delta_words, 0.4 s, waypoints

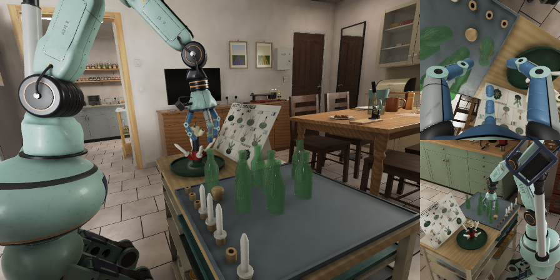R -21 145 662, 7 100 2, -29 0 96, 67, tips 0 -41 146, 36 21 147, -36 21 147. Base. Camera 344, -1 23 97, 100 6 0

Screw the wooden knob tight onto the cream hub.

R right 22 down 58 near 69 tipnear 1 ccw 2 tipleft 1 close 1t500500500i500500500m500500500 B500500500
